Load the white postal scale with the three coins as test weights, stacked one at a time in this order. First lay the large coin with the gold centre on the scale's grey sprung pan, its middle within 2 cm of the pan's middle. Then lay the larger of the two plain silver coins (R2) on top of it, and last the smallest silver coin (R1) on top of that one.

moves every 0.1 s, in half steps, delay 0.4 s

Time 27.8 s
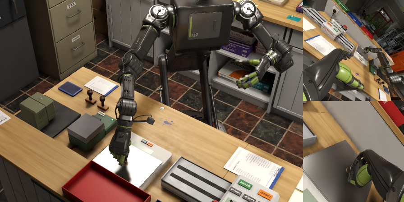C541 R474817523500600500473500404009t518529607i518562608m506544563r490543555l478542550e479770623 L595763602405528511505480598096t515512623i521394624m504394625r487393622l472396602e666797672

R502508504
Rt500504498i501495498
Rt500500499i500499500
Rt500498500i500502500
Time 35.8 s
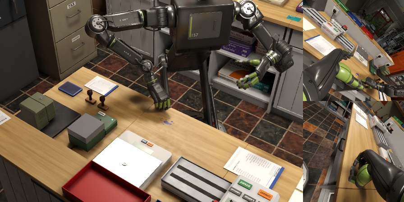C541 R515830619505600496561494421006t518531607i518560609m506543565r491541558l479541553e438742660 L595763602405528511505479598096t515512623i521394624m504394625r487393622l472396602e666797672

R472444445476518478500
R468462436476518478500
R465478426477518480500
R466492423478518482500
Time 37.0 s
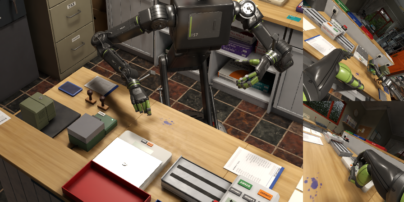C541 R499811581532580448514442420007t518531607i518560609m506545563r490542556l478542551e439783691 L594763602405529511505480598096t515512623i521394624m504394625r487393622l472396602e666797672

R468494418517520508500
R470492417520520510500
R470492417525518510500
R469492415528518509500
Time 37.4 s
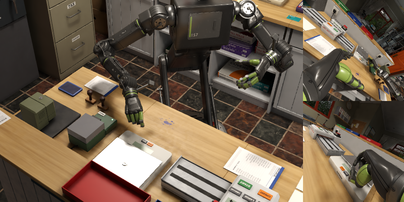C541 R491811563524581447504445417007t518531607i518560609m506545563r490542556l478542551e443788678 L594763602405529511505480598096t515512623i521394624m504394625r487393622l472396602e666797672

R468494413530518508500
R471498414530518508500
R475502423530518508500
R479508437532518507500
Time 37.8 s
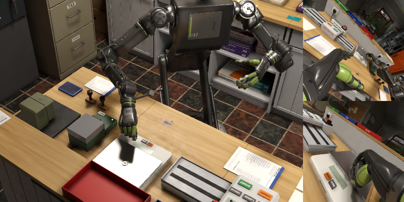C541 R483811545511591460495460408007t518531607i518560609m506545563r490542556l478542551e449786659 L594763602405529511505480598096t515512623i521394624m504394625r487393622l472396602e666797672

R483514455531518505500
R490518469529518504500
R496514486520514504500
hold
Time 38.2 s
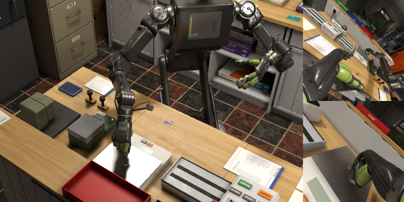C541 R477813528503598482484482403007t518531607i518560609m506545563r490542556l478542551e463781638 L594763602405529511505480598096t515512623i521394624m504394625r487393622l472396602e666797672

Rt499509495i502489494r500501499
R499498503
R501498502500500500500
hold
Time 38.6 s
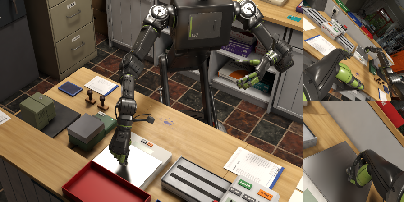C541 R475816523500600500473500404007t518531607i518560609m506545563r490542556l478542551e479772623 L595763602405528511505480598096t515512623i521394624m504394625r487393622l472396602e666797672

hold
R500504504
R500514504
R499518503
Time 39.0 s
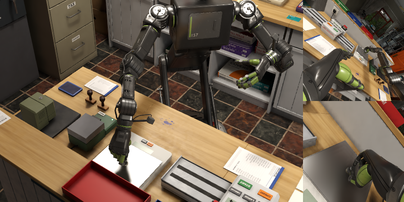C541 R475817523500600500473500404007t517531607i518560609m506545563r490543556l478542551e480771623 L595763602405528511505480598096t515512623i521394624m504394625r487393622l472396602e666797672

R501518502
R502514504
R502508504t499508495i502490494
Rt500504498i501495498
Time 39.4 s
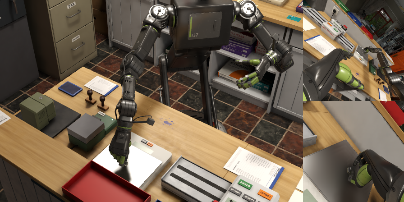C541 R474819523500600500473500404007t517531607i518560609m506545563r490543556l478542551e480772623 L595763602405528511505480598096t515512623i521394624m504394625r487393622l472396602e666797672

Rt500499500i500501500
Rt500497500i500503500
Rt500495501i499505500
Rt500497500i499506500m500499503r500498502l500499502
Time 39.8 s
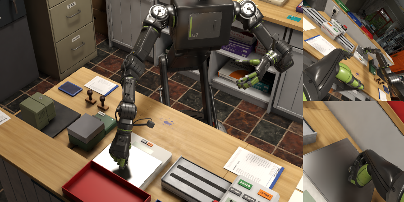C541 R474822523500600500473500404007t517531607i518560609m506545563r490543556l478542551e481773623 L595763602405528511505480598096t515512623i521394624m504394625r487393622l472396602e666797672

Rt500499499i499503499m500500506r500499504l500499503
Ri500501499m500500506r500499504l500499503
Rm500500506r500499506l501499506
Rm500499505
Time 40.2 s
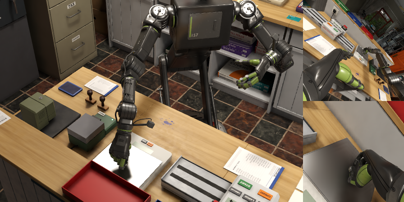C541 R474822523500600500473500404012t517527608i517564609m506545563r490543556l478542551e481773623 L595763602405528511505480598096t515512623i521394624m504394625r487393622l472396602e666797672

Rm500499504r500499505
Rr500500502l500500502
Rr500500502
Rt500498500i500502500
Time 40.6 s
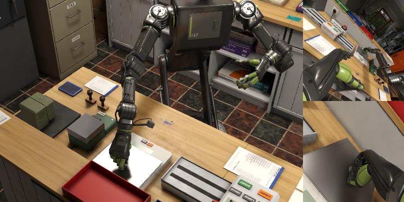C541 R474822523500600500473500404013t517527607i517566608m506544571r490541562l479540556e481773623 L595763602405528511505480598096t515512623i521394624m504394625r487393622l472396602e666797672

R500492504t499494501i499506500
R500486504i499506500
R501476506498500501500t499496500
R502464508495500503500
R502454514486500504500t499492502i499508502
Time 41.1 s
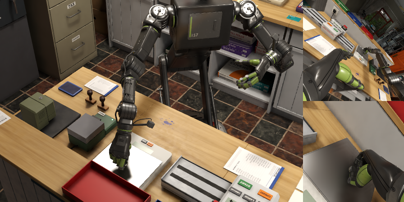C541 R474822523500600500473500404014t517526606i517567608m506544574r490540566l479540559e481773623 L595763602405528511505480598096t515512623i521394624m504394625r487393622l472396602e666797672

R505444520480500505500
R506440532477500507500i499506502
R510436546472500506500
R514442558468500508500e430516564
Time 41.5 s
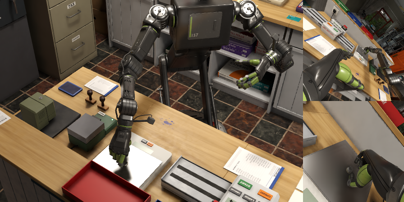C541 R474816524499600497473497404022t516521607i516573608m506544574r490540566l479540559e478774624 L595763602405528511505480598096t515512623i521394624m504394625r487393622l472396602e666797672

R515450566467500509500
R519460573468500508500
R519468577468498508500
R516474572472498506500
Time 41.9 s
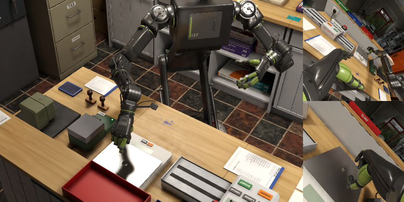C541 R476804530493597478473477406033t515514609i515580610m506544574r490540566l479540559e466779634 L594763602405528511505480598096t515512623i521394624m504394625r487393622l472396602e666797672

R515480564476500505500
R514484553482500504500
R511486541488500503500
R506490526492500502500
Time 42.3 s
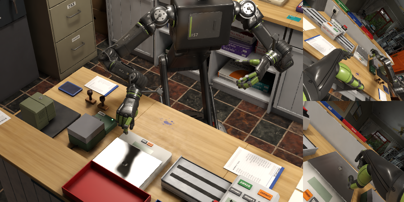C541 R479795545487588455476453415033t515514609i515580610m506544574r490540566l479540559e452781650 L595763602405528511505480598096t515512623i521394624m504394625r487393622l472396602e666797672

hold
hold
hold
hold
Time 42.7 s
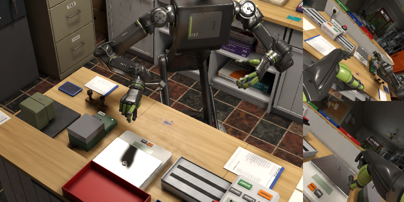C541 R481792555485582444478442421033t515514609i515580610m506544574r490540566l479540559e446780659 L594763602405528511505480598096t515512623i521394624m504394625r487393622l472396602e666797672

hold
hold
hold
hold
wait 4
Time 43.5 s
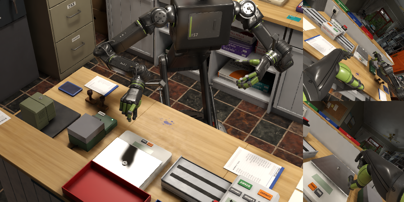C541 R481792555485581444478442422033t515514609i515580610m506544574r490540566l479540559e445780660 L594763602405528511505480598096t515512623i521394624m504394625r487393622l472396602e666797672

hold
hold
hold
hold
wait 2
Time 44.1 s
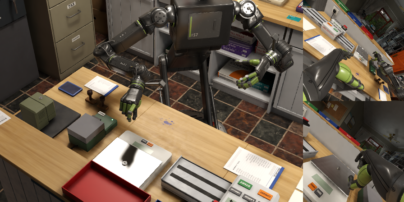C541 R481792555485581444478442422033t515514609i515580610m506544574r490540566l479540559e445780660 L594763602405528511505480598096t515512623i521394624m504394625r487393622l472396602e666797672

done
